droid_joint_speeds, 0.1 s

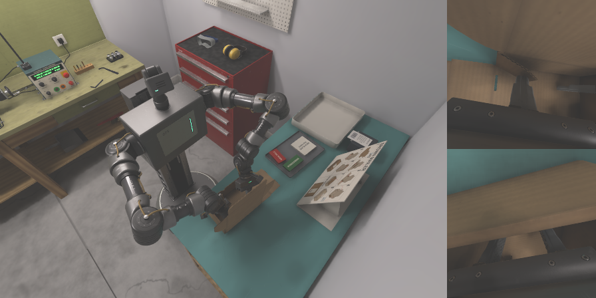R joints 94 20 -106 106 -55 -1 92, 491 -42 17, 4 34 -94, -99 11 0, 60. L joints 104 19 -119 119 -47 -32 -8, 541 70 48, 51 -28 -81, -23 -95 19, 0. Torso joints 659. Base. Camera 823 -353 1098, -45 42 -79, 71 70 -3

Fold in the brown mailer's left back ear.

[0.00, 0.00, 0.00, 0.00, 0.00, 0.00, 0.00, 0.45, -0.05, -0.05, 0.02, -0.18, 0.04, -0.02, -0.11, 0.99, 0.000, 0.000, 0.000, 0.00]
